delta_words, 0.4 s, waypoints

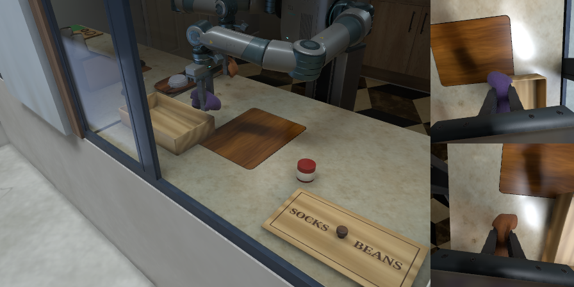R 24 578 1398, 0 100 0, -73 0 -68, 23. L -62 585 1108, 1 100 0, -67 1 -74, 24. Base. Camera 726, -3 56 83, 100 6 0

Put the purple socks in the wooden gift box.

R left 16 near 6 ccw 1 close 4 L left 99 down 19 away 17 cw 2 tipleft 1 close 4 B500500500
